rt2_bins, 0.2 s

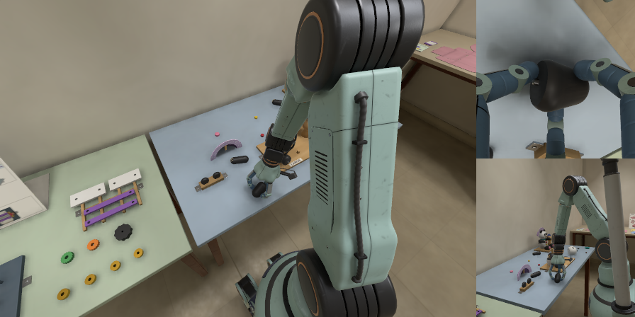R 300 -88 24, -5 20 -98, -22 95 21, 40, tips 0 -27 147, 25 14 147, -25 14 147. Base. Head -31 52. Camera 37 171 675, 53 -32 -79, -51 -86 0

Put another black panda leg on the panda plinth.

0 128 128 128 128 128 128 214 128 132 126 123 126 125 133 125 125 128 128 128 128 128
